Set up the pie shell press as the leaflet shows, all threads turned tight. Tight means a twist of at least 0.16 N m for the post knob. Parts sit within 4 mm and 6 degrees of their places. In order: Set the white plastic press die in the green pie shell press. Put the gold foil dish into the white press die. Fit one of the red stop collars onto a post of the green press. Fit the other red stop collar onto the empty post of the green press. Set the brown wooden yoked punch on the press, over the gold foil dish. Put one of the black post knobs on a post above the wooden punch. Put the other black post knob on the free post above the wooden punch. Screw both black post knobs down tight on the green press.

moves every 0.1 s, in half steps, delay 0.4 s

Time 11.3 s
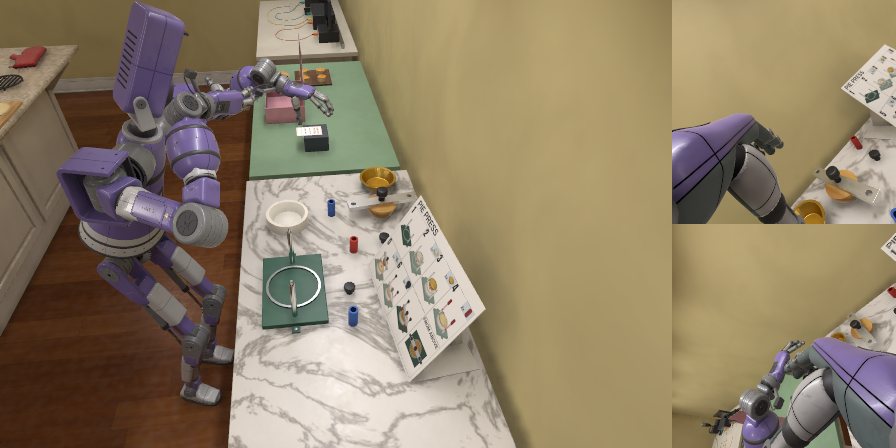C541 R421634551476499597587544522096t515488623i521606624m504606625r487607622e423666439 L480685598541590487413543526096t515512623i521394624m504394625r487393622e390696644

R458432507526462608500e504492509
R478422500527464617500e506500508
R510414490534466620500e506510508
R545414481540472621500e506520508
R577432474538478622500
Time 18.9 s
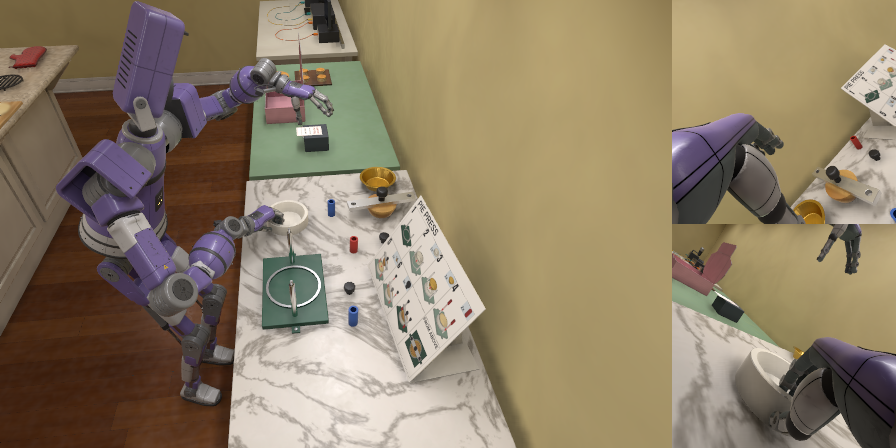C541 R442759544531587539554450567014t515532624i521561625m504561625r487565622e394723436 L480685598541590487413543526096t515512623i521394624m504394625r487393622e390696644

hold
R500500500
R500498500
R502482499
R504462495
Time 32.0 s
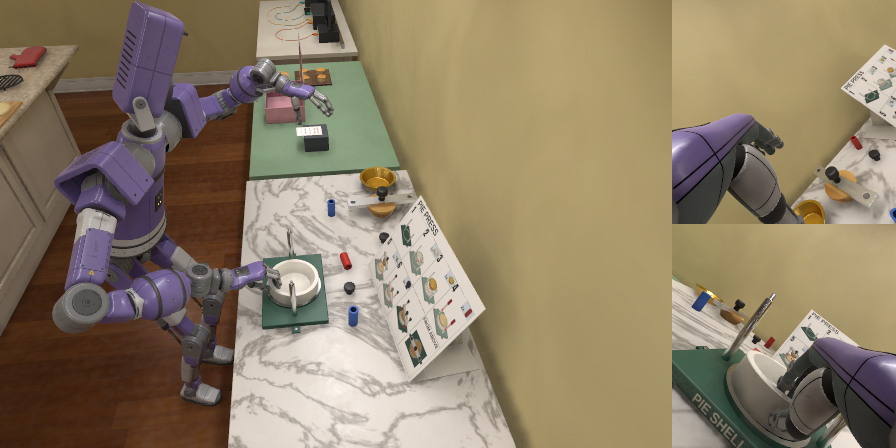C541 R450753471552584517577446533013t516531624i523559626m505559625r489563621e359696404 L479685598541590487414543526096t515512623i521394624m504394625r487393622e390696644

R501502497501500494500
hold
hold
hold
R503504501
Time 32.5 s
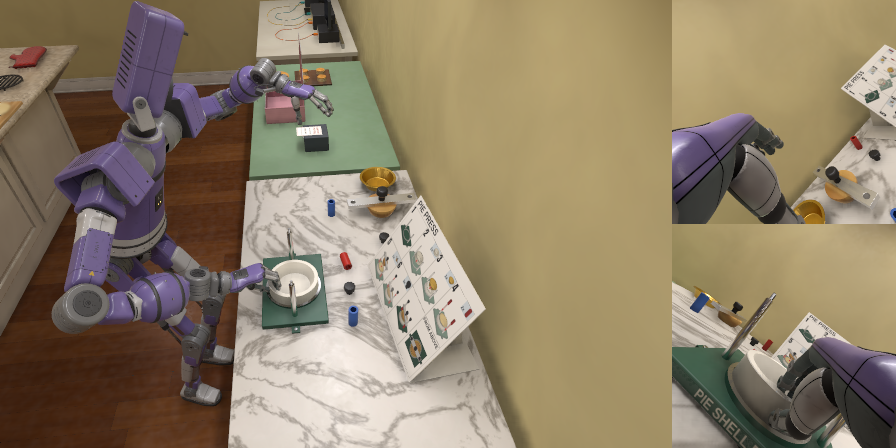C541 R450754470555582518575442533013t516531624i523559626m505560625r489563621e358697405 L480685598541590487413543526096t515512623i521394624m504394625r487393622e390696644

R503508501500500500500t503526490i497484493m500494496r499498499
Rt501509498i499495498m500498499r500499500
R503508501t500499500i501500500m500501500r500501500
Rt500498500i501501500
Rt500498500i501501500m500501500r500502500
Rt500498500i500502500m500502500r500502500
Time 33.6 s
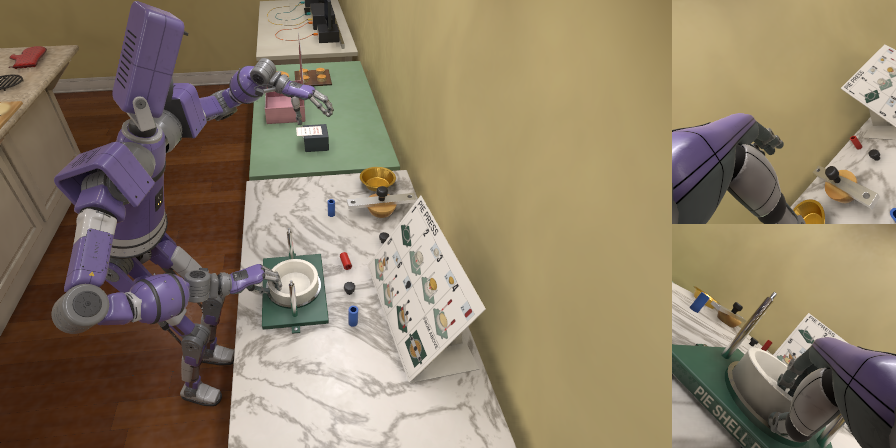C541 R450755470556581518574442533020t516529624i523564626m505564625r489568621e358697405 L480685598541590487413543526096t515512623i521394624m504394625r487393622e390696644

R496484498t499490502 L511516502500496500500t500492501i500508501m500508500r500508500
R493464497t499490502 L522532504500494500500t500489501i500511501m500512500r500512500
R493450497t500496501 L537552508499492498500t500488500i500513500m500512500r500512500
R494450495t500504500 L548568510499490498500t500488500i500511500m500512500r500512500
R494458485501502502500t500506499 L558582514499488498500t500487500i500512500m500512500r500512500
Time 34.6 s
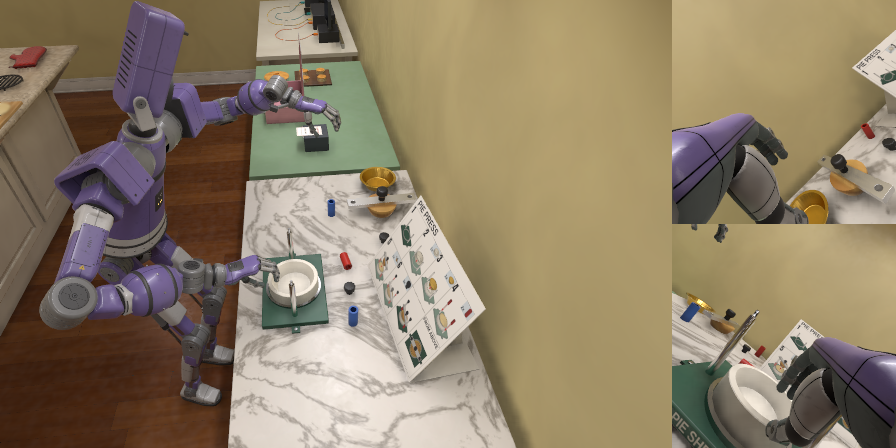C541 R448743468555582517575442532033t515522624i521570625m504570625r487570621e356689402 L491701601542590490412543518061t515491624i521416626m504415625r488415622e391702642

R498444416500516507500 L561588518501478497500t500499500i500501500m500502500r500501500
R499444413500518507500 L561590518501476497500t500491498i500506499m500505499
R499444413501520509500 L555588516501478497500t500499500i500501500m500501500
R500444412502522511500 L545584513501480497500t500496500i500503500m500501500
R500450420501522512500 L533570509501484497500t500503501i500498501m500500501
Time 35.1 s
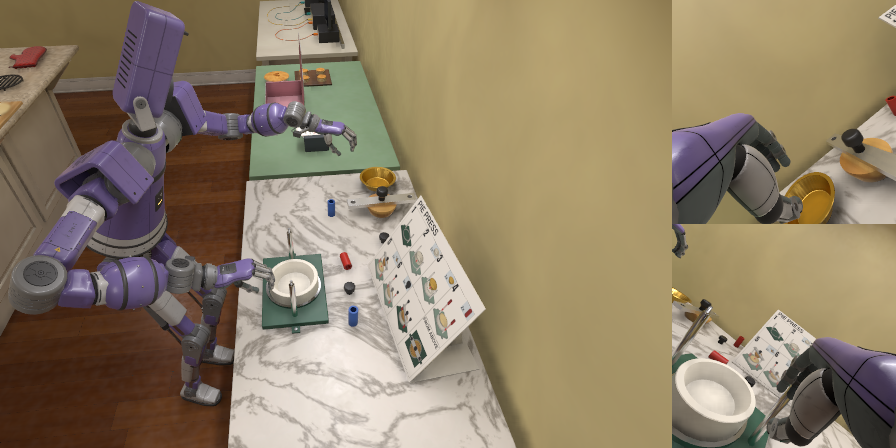C541 R448728447552585511582447523031t515524624i521570625m504570625r487570621e346668400 L509726606544590498410544504040t515481624i521427625m504426625r488426622e398716630

R498456431501522512500 L523554506501490497500
R499472452501520509500 L511530505
R500486471502518506500 L504512502500498500500i500499500
R499498488 L500500500
hold
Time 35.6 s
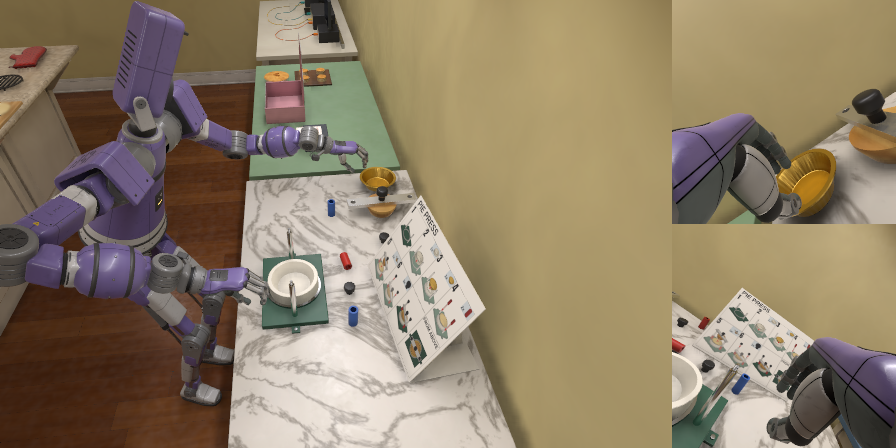C541 R448715426545589503589455506031t515524624i521570625m504570625r487570621e341650404 L520745609546589504412546491034t515477624i521429626m504428625r488427622e403725618

hold
hold
L511516502
L519534504
L520544501502498499500
L513542501502498499500
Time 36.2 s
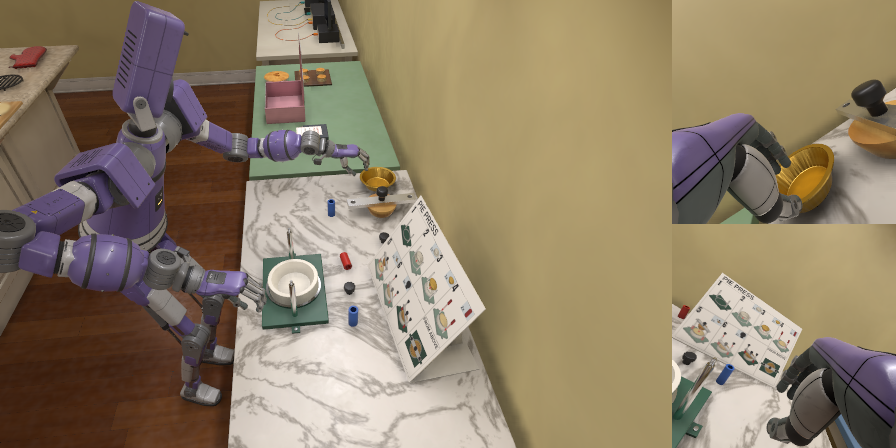C541 R448713422543590500590457499031t515524624i521570625m504570625r487570621e341646405 L520747609546589505412546490035t515478624i521428626m504428625r488427622e404726617

L506540501
L501534502
L500522500
hold
hold
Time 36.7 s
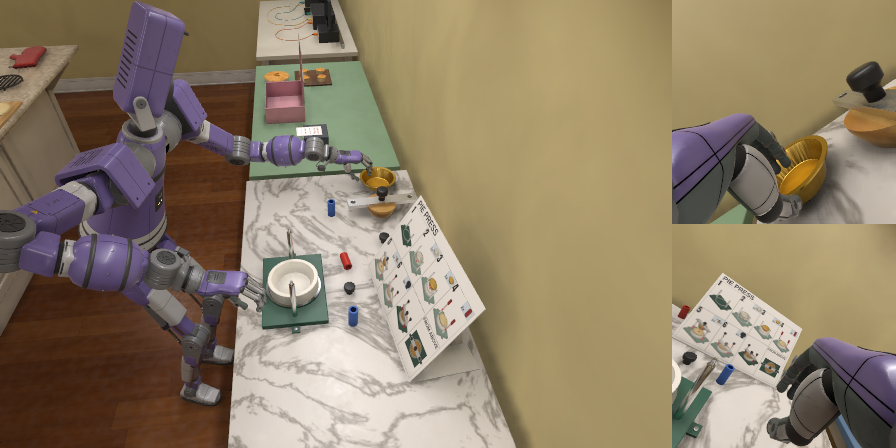C541 R448713422543590500590457499031t515524624i521570625m504570625r487570621e341646405 L524756610546589506412546490035t515478624i521428626m504428625r488427622e406728612

L500500500t500498500i500503500m500503500r500503500
Lt500496500i500506500m500505500r500505500
Lt500496500m500505500r500505500
Lt500496500i500506500m500505500r500505500
Lt500497500i500506500m500505500r500505500
Lt500497500i500506500m500505500r500505500
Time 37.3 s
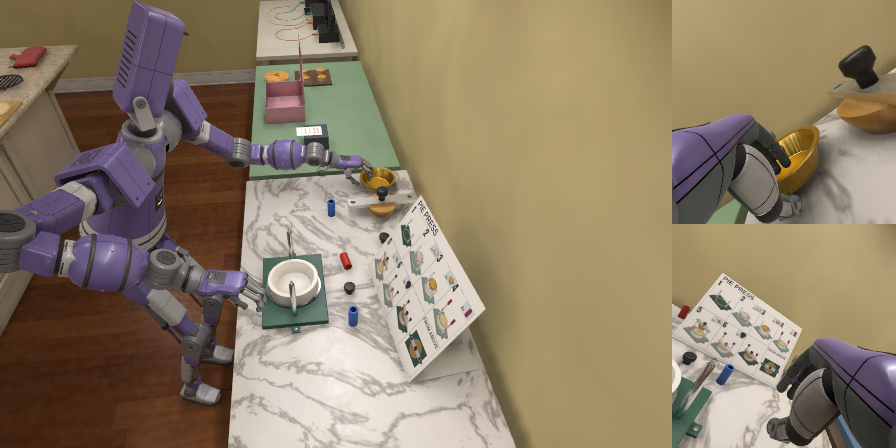C541 R448713422543590500590457499031t515524624i521570625m504570625r487570621e341646405 L524759610546589506412546490032t515477624i521430626m504430625r488429622e406728611

Lt500496500i500506500m500505500r500505500
Li500506500m500505500r500505500
Lt500496500i500506500m500505500r500505500
Lt500496500i500506500m500506500r500505500
Lt500496500i500506499m500506499r500505500
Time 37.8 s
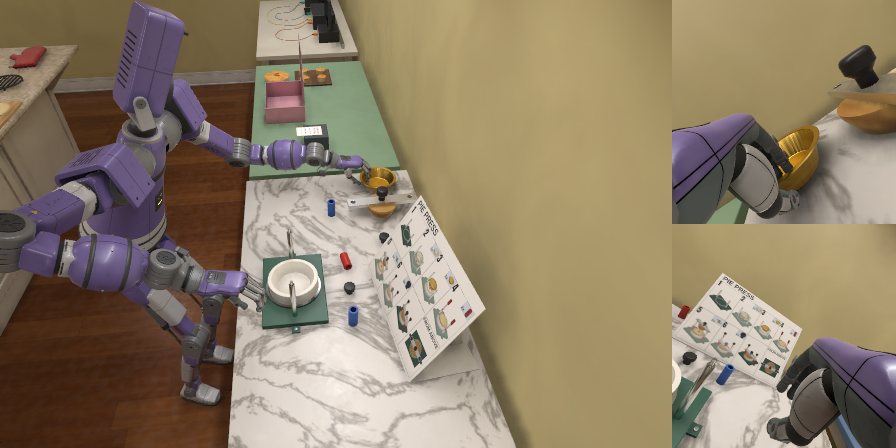C541 R448713422543590500590457499031t515524624i521570625m504570625r487570621e341646405 L524759610546589506412546490019t515472624i521438626m504437626r488436622e406728611

Lt499496500m500506499r500505500
Lt499496500m500504500r500505500
Lt500497499i500502499m500499500r500501499
Lt501494498i500504499m500499500r500502499
Lm500499499
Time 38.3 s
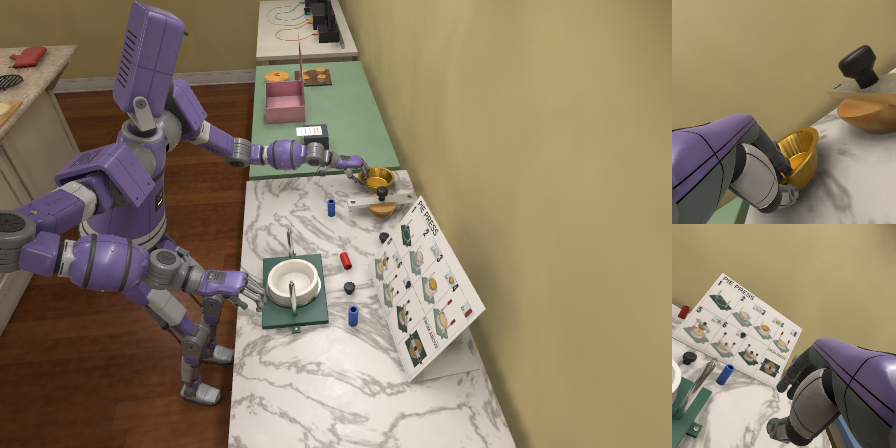C541 R448713422543590500590457499031t515524624i521570625m504570625r487570621e341646405 L524759610546589506412546490004t516466624i521448626m504447625r488445622e406728611

Lt500494499i499506499m500502500r500502499
hold
hold
L501482497
L501464497
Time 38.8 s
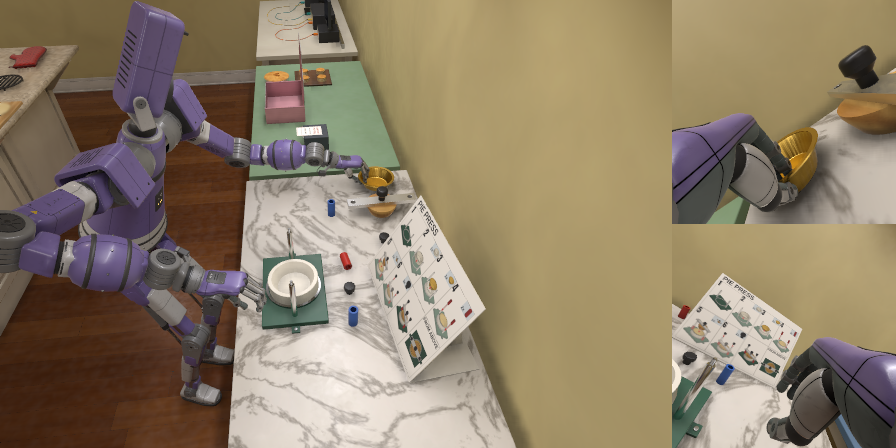C541 R448713422543590500590457499031t515524624i521570625m504570625r487570621e341646405 L524759610546588506412547490002t516465624i521448626m504448625r487446622e406728611

L499442496500502500500
L496432491500506500500
L489416481500510500500
L477410467500512500500
L467410452500514500500
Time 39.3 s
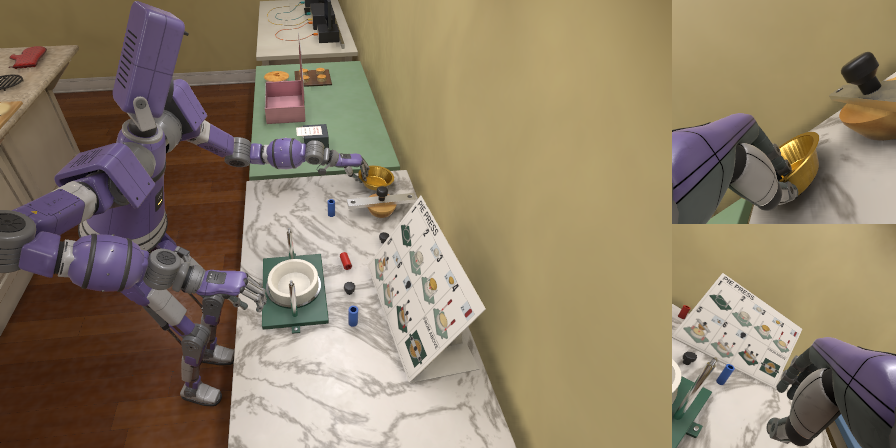C541 R448713422543590500590457499031t515524624i521570625m504570625r487570621e341646405 L524756609546588506412547490001t515465625i521449626m504449625r487446622e406728612

L461420440500516500500
L457430430498516501500
L453436421498516501500
L451446415499516498500
L451452412499516498500
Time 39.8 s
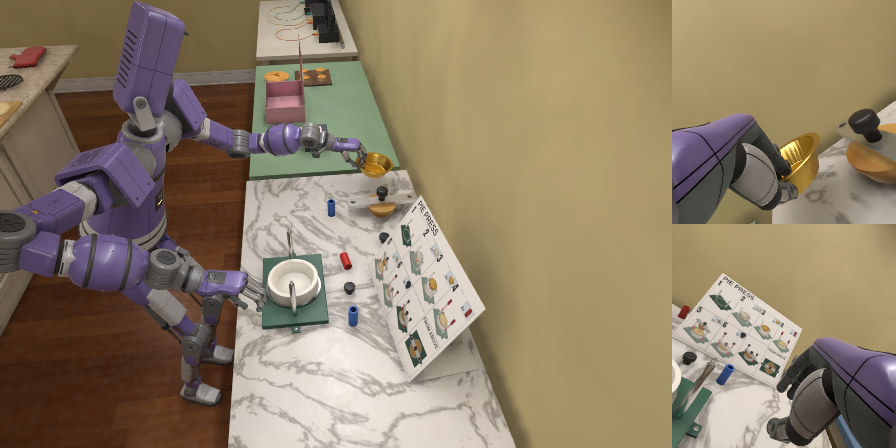C541 R448713422543590500590457499031t515524624i521570625m504570625r487570621e341646405 L520735603547588502412547497001t515465625i521449626m504449625r487446622e406723619

L452460409500516500500
L452462406500516500500
L454468405500516500500
L454470405498516501500
L456474404498516501500
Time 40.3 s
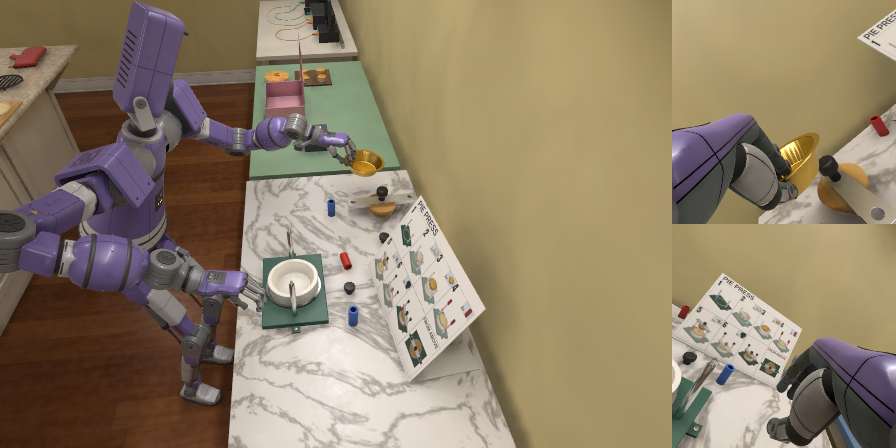C541 R448713422543590500590457499031t515524624i521570625m504570625r487570621e341646405 L507719580547588495413547510001t515465625i521449626m504449625r487446622e406722619

L456478401500516500500
L456482401500516500500e530506455
L455484400499514498500e529506451
L456486401499514498500
L456490397498516501500
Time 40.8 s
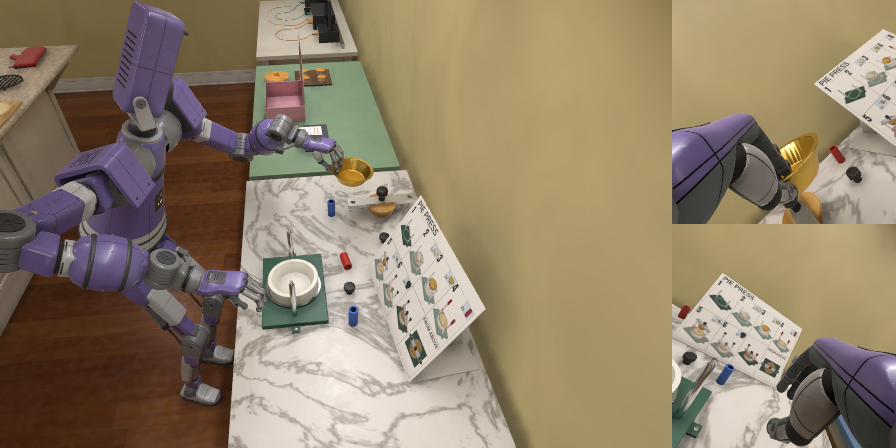C541 R448713422543590500590457499031t515524624i521570625m504570625r487570621e341646405 L496711555546588488415547522001t515465625i521449626m504449625r487446622e412725610

L457494399498516501500
L458498400500514500500
L454504398499516498500
L456510401500516500500
L456518404500514500500
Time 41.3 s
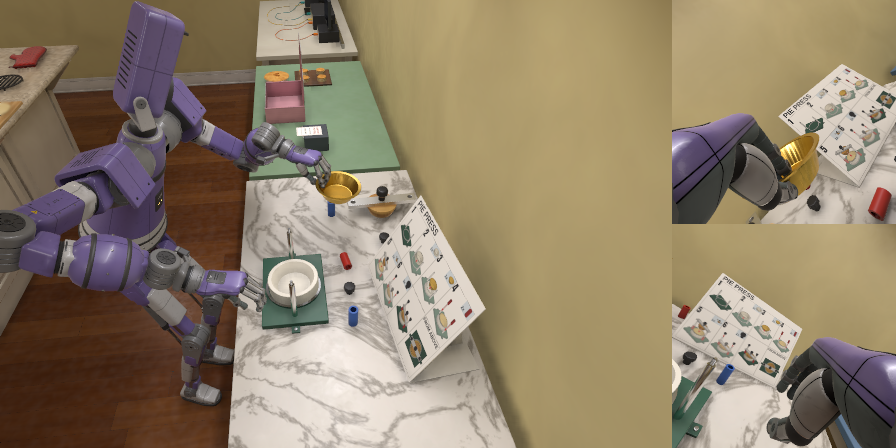C541 R448713422543590500590457499031t515524624i521570625m504570625r487570621e341646405 L486708531545588482418548532001t515465625i521449626m504449625r487446622e418726599

L452524406500514500500
L449536409497516499500e495508465
L448548417497516499500t500494498r501501500e496504483
L447564434499514498500e481514494
L445578448500512500500e462528497
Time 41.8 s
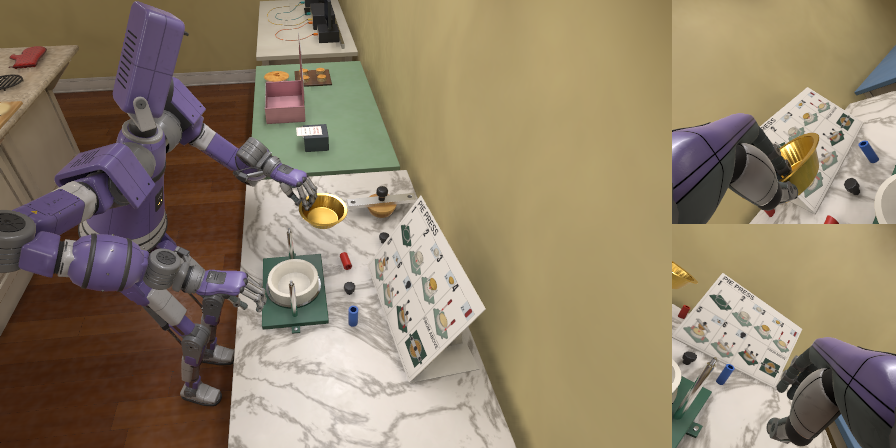C541 R448713422543590500590457499031t515524624i521570625m504570625r487570621e341646405 L475709506542588477423548542001t515465625i521449626m504449625r487446622e421729581

R500500500 L448584468500510500500e454534510
L454580483500508500500e452532521
L464568498500506500500e450530522
L473552504500504500500e456524521
L485530503e473514514
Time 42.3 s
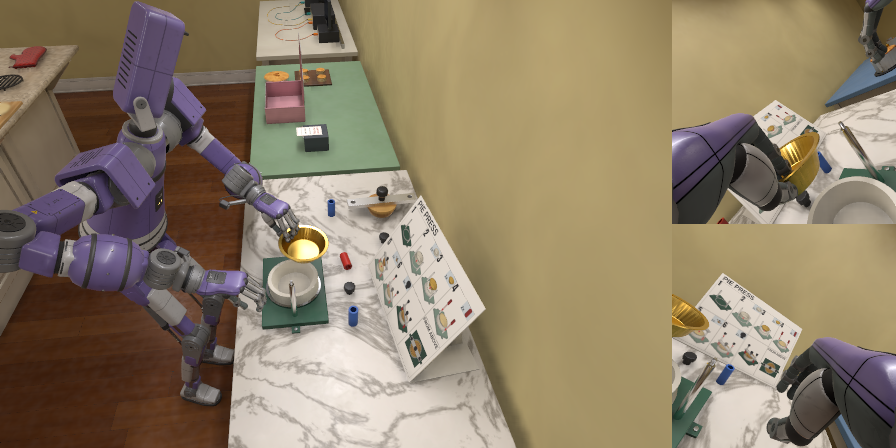C541 R448713422543590500590457499031t515524624i521570625m504570625r487570621e341646405 L462723486540587471429549551001t515465624i521449626m504449625r488446622e417733576

L496508501498502501500e492504506
L500502500
hold
L501502502
L500514500507500503500
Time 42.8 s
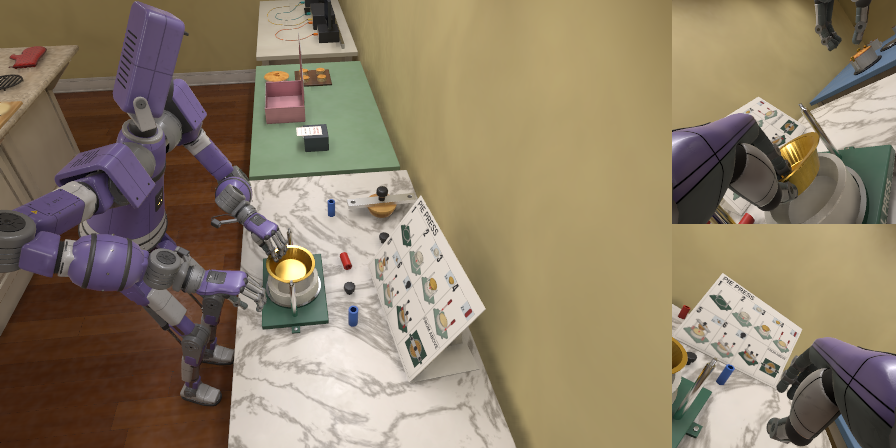C541 R448713422543590500590457499031t515524624i521570625m504570625r487570621e341646405 L453738484539587469432549554001t515465624i521449626m504449625r488446622e406739580

L502528499512500506500
L501532497510500508500
L501530497506500505500
L499526498
L498520501
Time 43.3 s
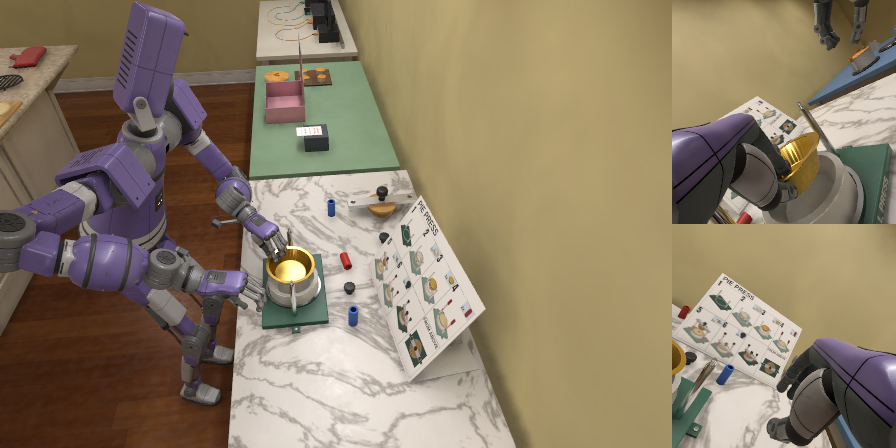C541 R448713422543590500590457499031t515524624i521570625m504570625r487570621e341646405 L453739484538588470432548555001t515465624i521449626m504449625r488446622e406740580

L498512501
hold
hold
L500504500503500501500t500497499i500503499r500501500
L500506500t500501500i500501500r500501500
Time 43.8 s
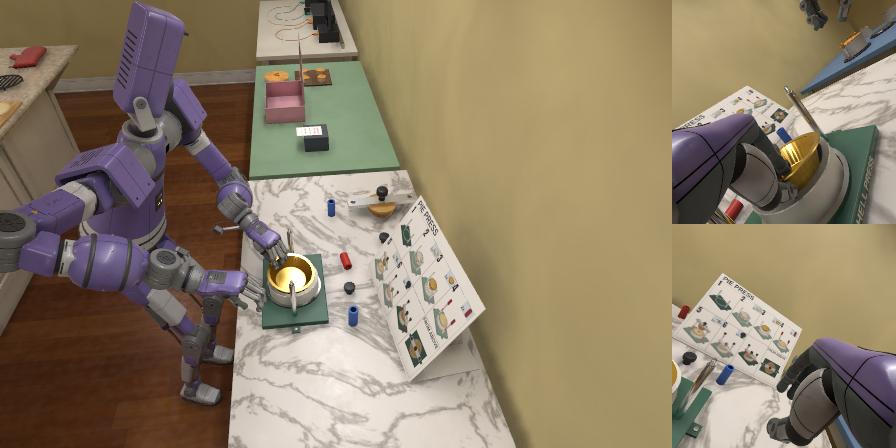C541 R448713422543590500590457499031t515524624i521570625m504570625r487570621e341646405 L453747484534591475430542557001t515465624i521449626m504449625r488446622e405740579

L498504501501500502500i500499500m500499500r500499500
Lt500502500i500499500m500498500r500498500
L497502502t500503500i500494501m500497500r500497500
Lt500504500i500495500m500497500r500497500
L497500502t500511500i500486499m500489500r501496498
L497500502t500519500i500479498m500484500r500489499
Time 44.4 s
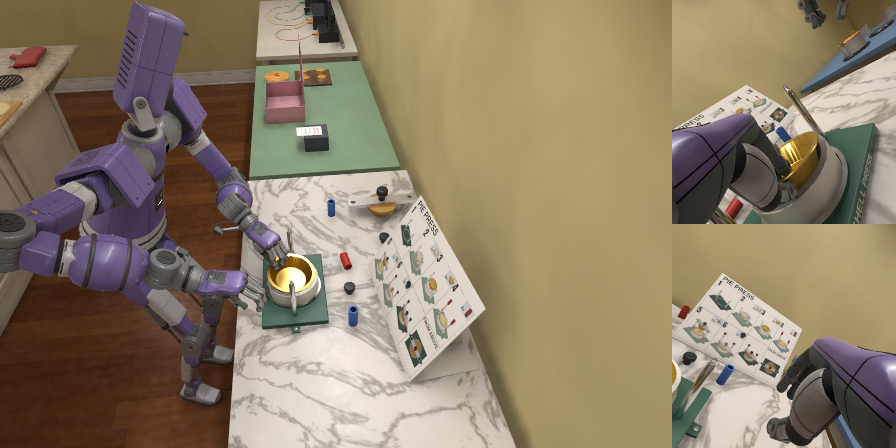C541 R448713422543590500590457499031t515524624i521570625m504570625r487570621e341646405 L453747484534591475430542558001t515465624i521448626m504449625r488445622e405740579

L497500502t500520501i500483498r500491500
L498498501t500508500i500492499r499491501
L498496501t500498500
L498494504t500493500i500501500
L496474505i500501501
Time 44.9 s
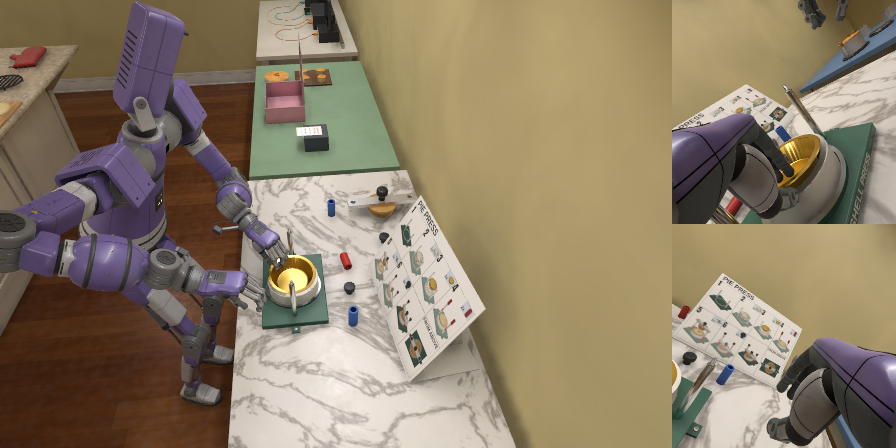C541 R448713422543590500590457499031t515524624i521570625m504570625r487570621e341646405 L452747484533591476429541558022t515474624i521437626m504437625r488439621e404740580

L496452505e522488492
L502438503
L511432505
L520424515
L530412530500498500500
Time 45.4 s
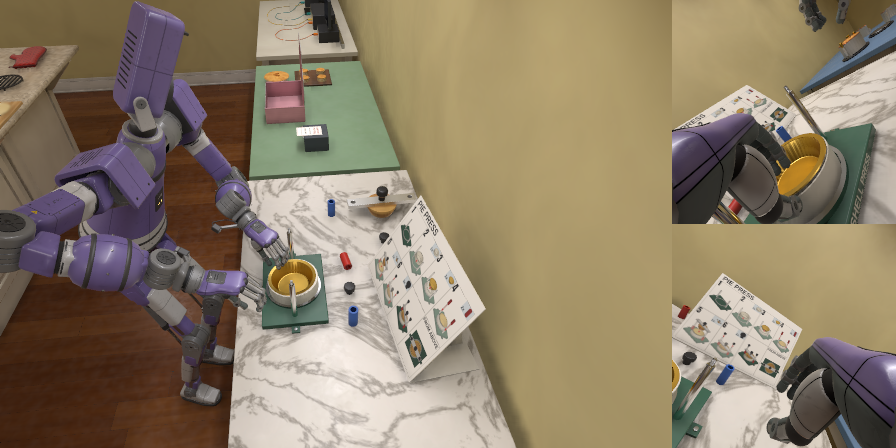C541 R448713422543590500590457499031t515524624i521570625m504570625r487570621e341646405 L451743485533591475430541558033t515478624i521429625m504430625r487430622e406739579

L537414550500496500500
L540420565500494500500
L538432580e540466543
L537444589500494500500e530468557
L536454599500494500500
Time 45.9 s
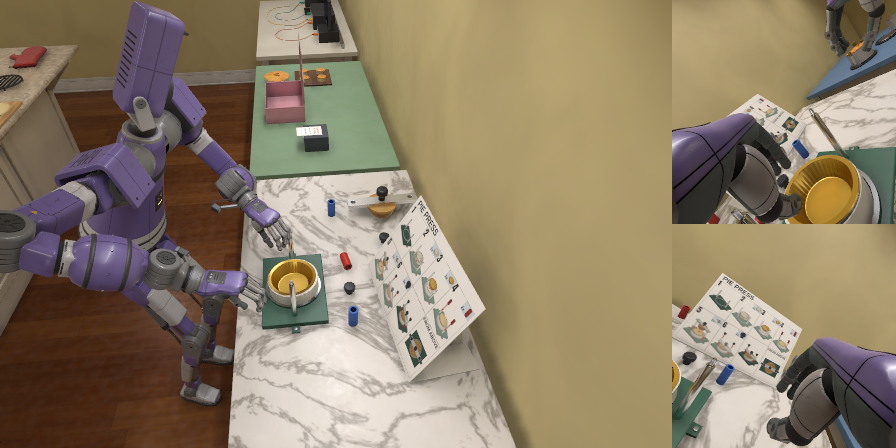C541 R448713422543590500590457499031t515524624i521570625m504570625r487570621e341646405 L456724490534591475429542557032t515477624i521430626m504430625r487430622e416733577

L535462600500494500500
L535472604500492500500
L534478605500490500500
L532484607500490500500
L533486608500490500500
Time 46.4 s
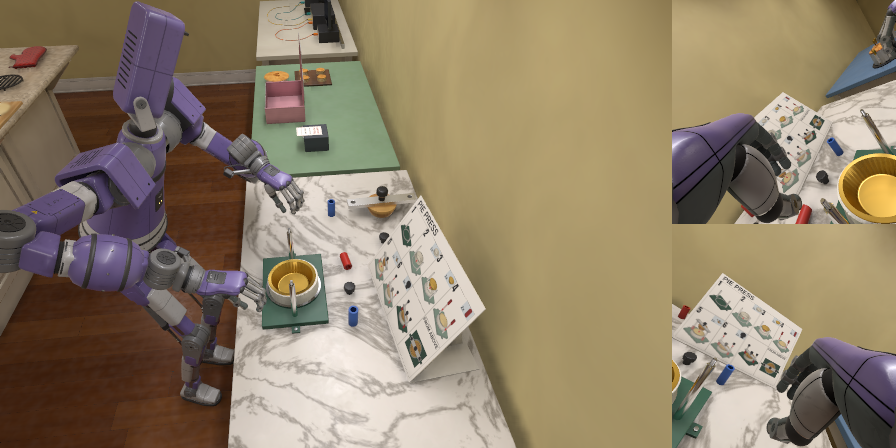C541 R448713422543590500590457499031t515524624i521570625m504570625r487570621e341646405 L464709509535591477427542554032t515477624i521430626m504430625r487430622e422727588

L532492607501490502500
L531496608501490502500
L529500609500488500500
L528502612500486500500
L524508612500484500500
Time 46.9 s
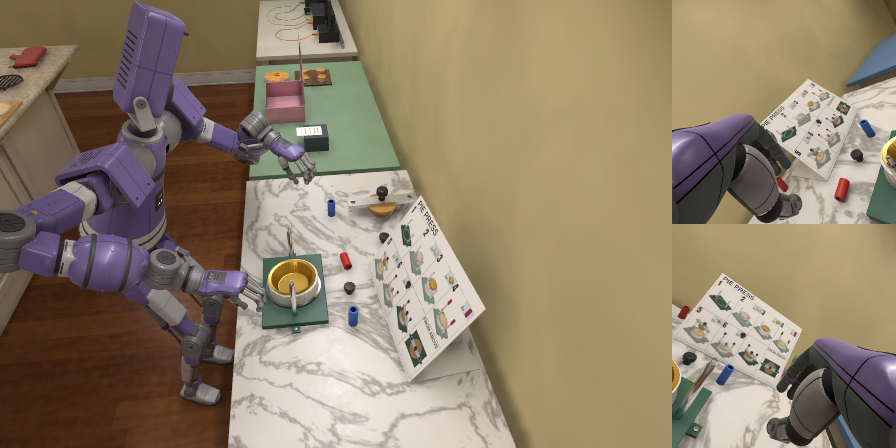C541 R448713422543590500590457499031t515524624i521570625m504570625r487570621e341646405 L472704537536591479423542548032t515477624i521430626m504430625r487430622e416722609

L518512611500484500500
L508520611500484500500e428502537
L500524609500484500500e425510525
L487528601500486500500e424514516
L480528591500488500500
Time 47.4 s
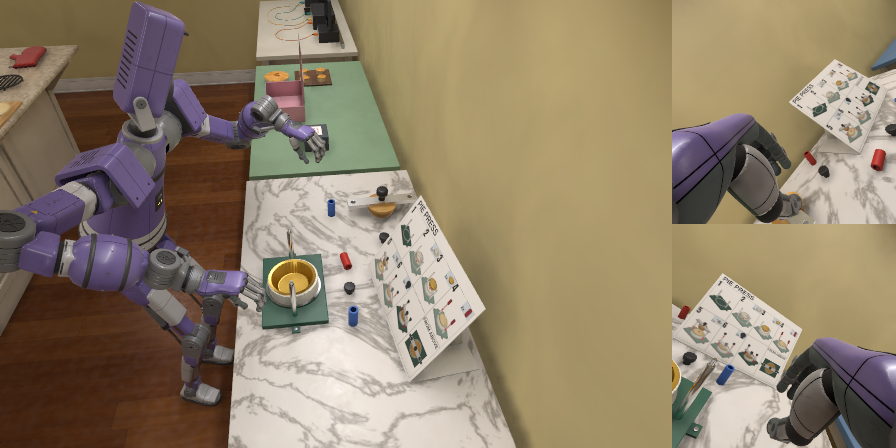C541 R448713422543590500590457499031t515524624i521570625m504570625r487570621e341646405 L479704565538591483418541539032t515477624i521430626m504430625r487430622e403717627

L477526572502490499500
L479520554
L488512528501498502500
hold
hold
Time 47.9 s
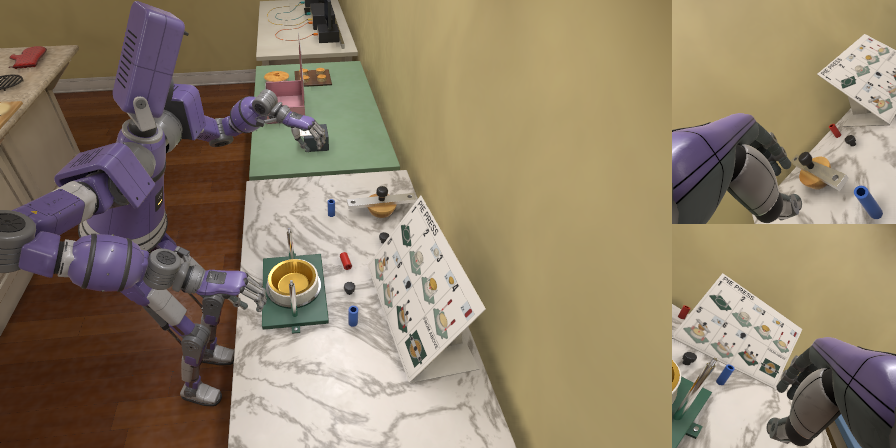C541 R448713422543590500590457499031t515524624i521570625m504570625r487570621e341646405 L477710594540591487414542528032t515477624i521430626m504430625r487430622e381720633

hold
hold
B499503493
B498509482
B497517467
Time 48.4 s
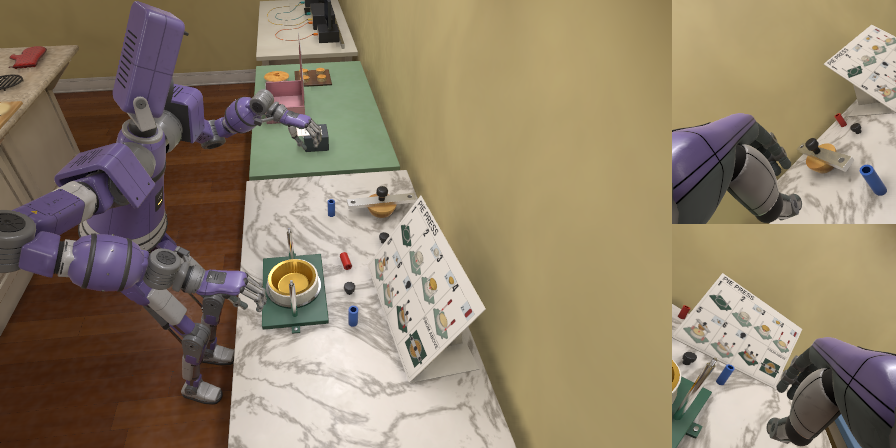C541 R448713422543590500590457499031t515524624i521570625m504570625r487570621e341646405 L475712599540591488413542527032t515477624i521430626m504430625r487430622e377721633

B497523455
B496529443
B495532436
B495536429
B495537428
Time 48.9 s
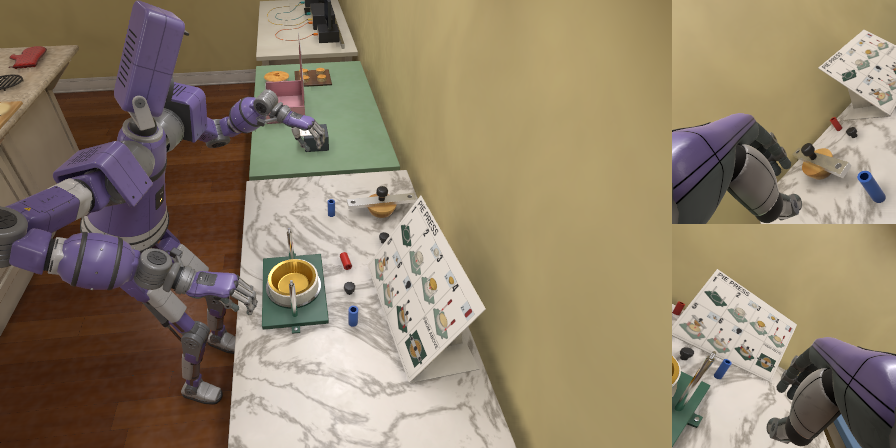C541 R439713420543590497590457492031t515524624i521570625m504570625r487570621e331646412 L480712594539591485415542534032t515477624i521430626m504430625r487430622e386721636

B495537428
B496535429
B496532435
B496529442
B496524453
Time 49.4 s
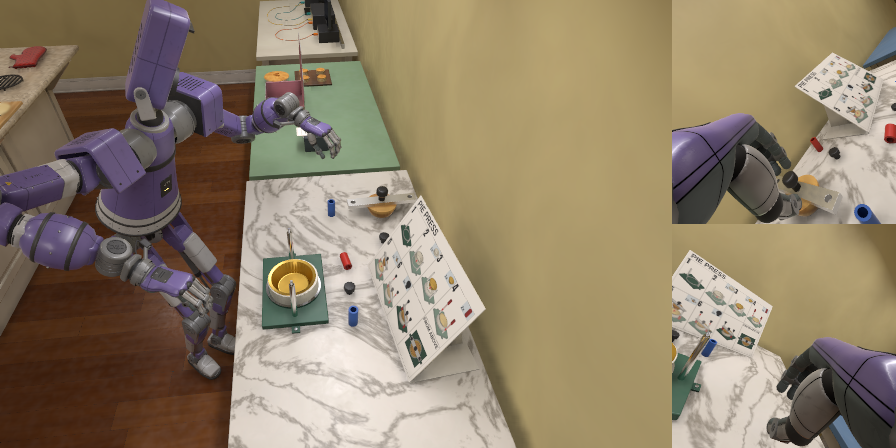C541 R414713420541590487586457472031t515524624i521570625m504570625r487570621e310646432 L492712581535591477425541551032t515477624i521430626m504430625r487430622e407721641

B497517465
B498510479
hold
hold
hold
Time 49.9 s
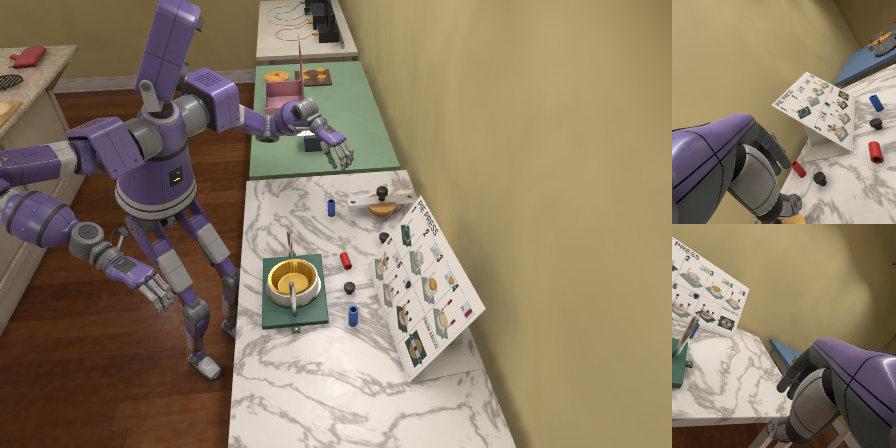C541 R391713425537590479578457454031t515524624i521570625m504570625r487570621e289646462 L502712565529591470438542566032t515477624i521430626m504430625r487430622e434721642

hold
hold
hold
Re491514501
Re488522501
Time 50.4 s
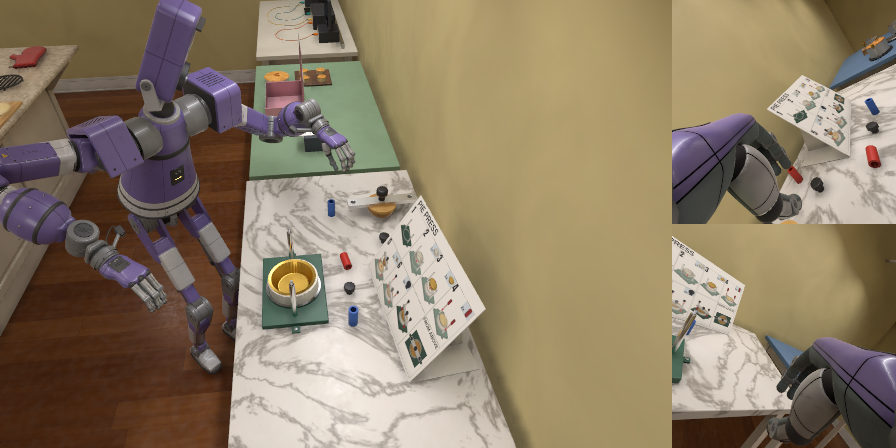C541 R389713424537590478577457453031t515524624i521570625m504570625r487570621e288646464 L502712563529591470438542567032t515477624i521430626m504430625r487430622e435721641

Re487526502
Re491526501
R507502503t500496500i500504500m500504500r500504500e492528498
R527500511498496504500t500493500i500507500m500507500r500508500e509526484
R554502521496494508500
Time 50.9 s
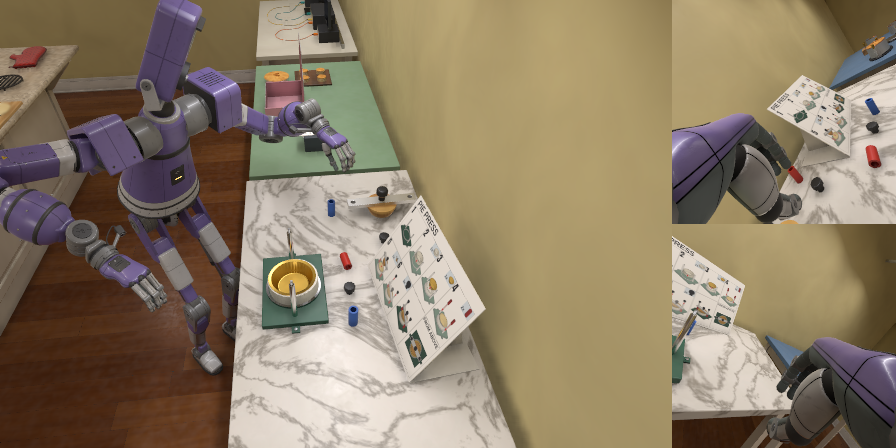C541 R389713424537590478577457453031t515524624i521570625m504570625r487570621e287648464 L502712563529591470439542567032t515477624i521430626m504430625r487430622e435721641

R579506530492492510500
R593510540491492511500
R595514546490490514500e576692455
R597514550490488514500e605680466
R603512555487486514500
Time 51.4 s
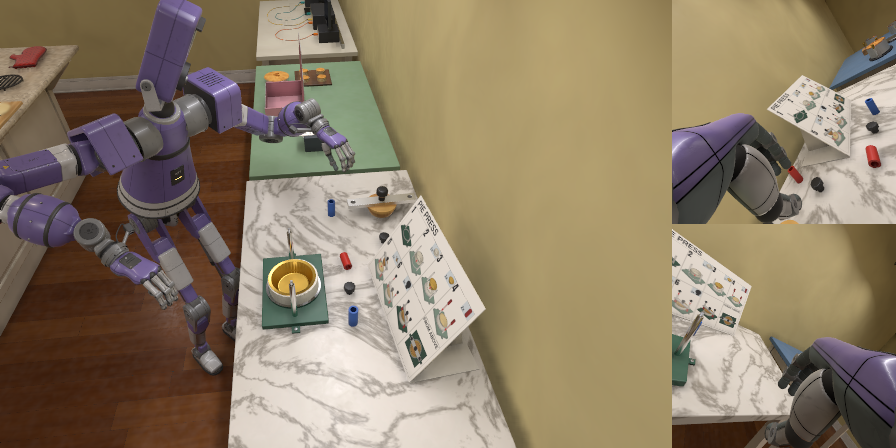C541 R399714428534591477581459457045t515517624i521577625m504577625r487578621e291660458 L502712563529591470438542567032t515477624i521430626m504430625r487430622e435721641

R603516558487488514500
R602516561486488515500
R602516561486488515500
R602518563485488513500
R600518564486486512500
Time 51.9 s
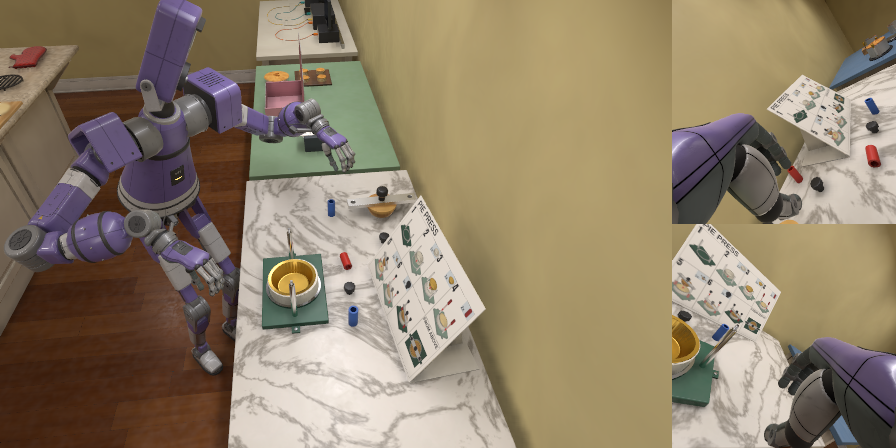C541 R421717440526592472588465468045t515517624i521577625m504577625r487578621e310695450 L502712563528591470438541567032t515477624i521430626m504430625r487430622e435721641

R597520567485486513500
R594520566484486511500e611506528
R593522567482486512500e606500534
R591522568482486512500e600496540
R592526573481484511500e599496548
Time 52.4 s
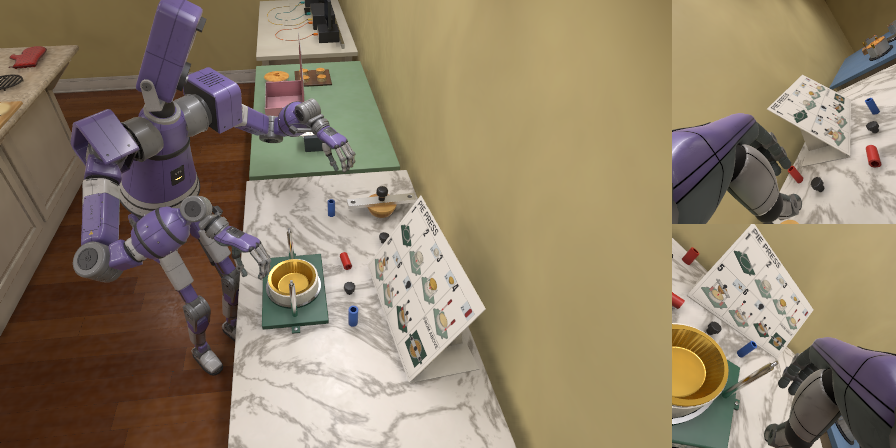C541 R446721456518591463595474482045t515517624i521577625m504577625r487578621e345710452 L502712563529591470438541567032t515477624i521430626m504430625r487430622e435721641

R590528574481484511500e592494553
R584530576480484509500e586494557
R582530580478484510500e582492563
R577538583477482509500e577492569
R573542585477482509500
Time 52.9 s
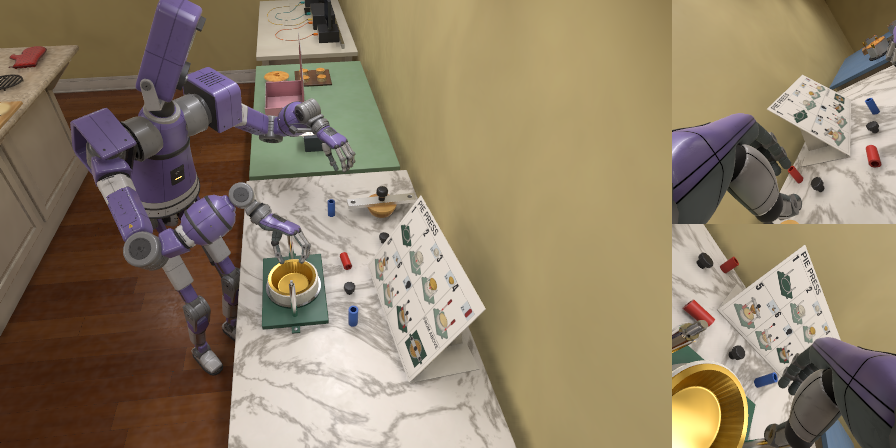C541 R472728475513585449599484500045t515517624i521577625m504577625r487578621e377710465 L502712563529591470438541567032t515477624i521430626m504430625r487430622e435721641

R566548586477482506500e562486572
R559556588477484506500e560472570
R547560582481486504500e552474569
R538560576483488504500e538490576
R523556562489490502500e522508567
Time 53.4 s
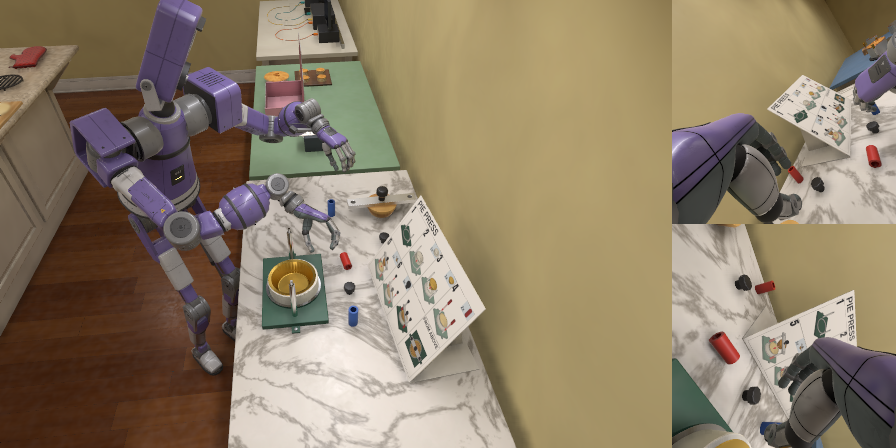C541 R491737496515574434598494517045t515517624i521577625m504577625r487578621e397707484 L502712563529591470438541567032t515477624i521430626m504430625r487430622e435721641

R513544547494492502500
R506524523497496499500
hold
R500502500500500500500
hold
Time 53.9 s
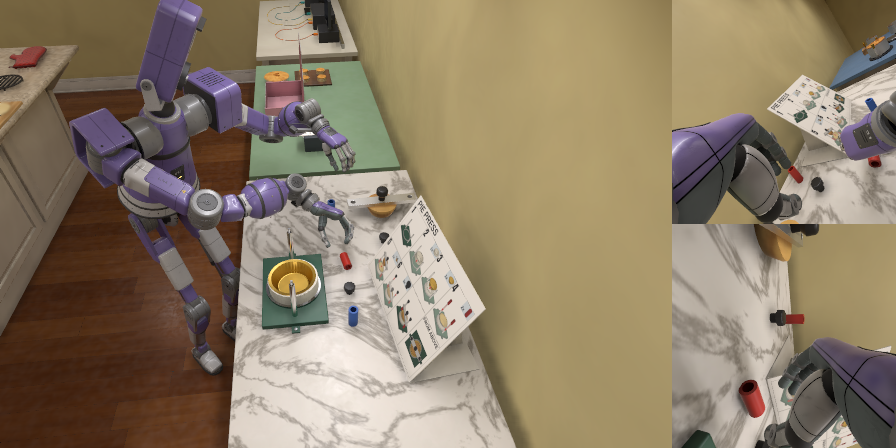C541 R499750513520565426597500526045t515517624i521577625m504577625r487578621e405705501 L502712563529591470438542567032t515477624i521430626m504430625r487430622e435721641

hold
R511510485
R524522471
R525532473
R518538480
R509542492
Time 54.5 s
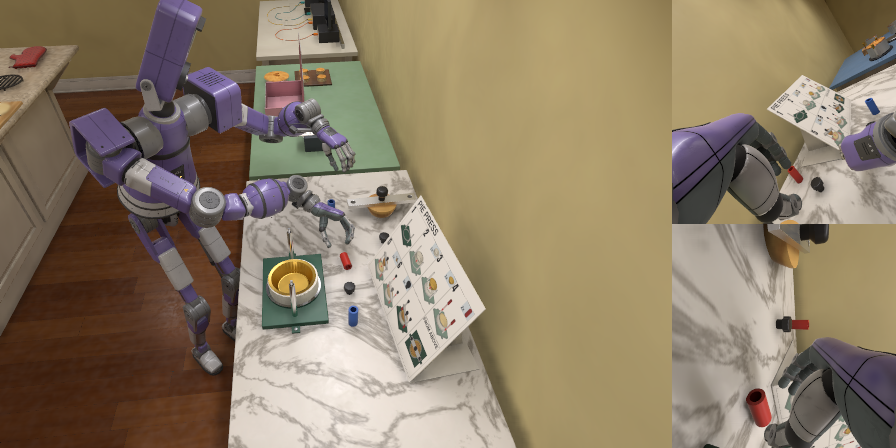C541 R500752514521564426596500527045t515517624i521577625m504577625r487578621e405705503 L502712563528591470438542567032t515477624i521430626m504430625r487430622e435721641

R502540496
R501522502
R500508500
hold
Rt500503500i500498500m500498500r500497500
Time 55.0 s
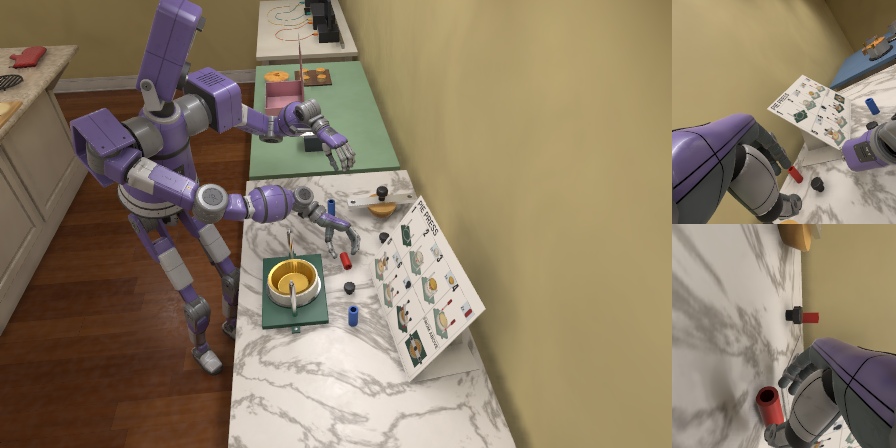C541 R504761509520564426596500526045t515517624i521577625m504577625r487578621e406707509 L502712563528591470438542567032t515477624i521430626m504430625r487430622e435721641

Rt500509500i500492500m500492500r500492500
Rt500512500i500488500m500488500r500488500
Rt500511500i500488500m500488500r500488500
Rt500510500i500489500m500490500r500490500
Rt501502499i500499499m500500499r500496500
